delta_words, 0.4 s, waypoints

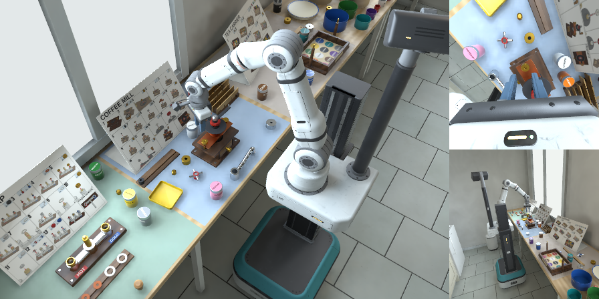R -95 1182 1057, 0 100 1, -50 -1 87, 29. Base. Camera 1410, 0 78 62, 100 0 0

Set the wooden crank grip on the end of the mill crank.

R left 81 down 35 near 121 ccw 7 open 17 B500500500
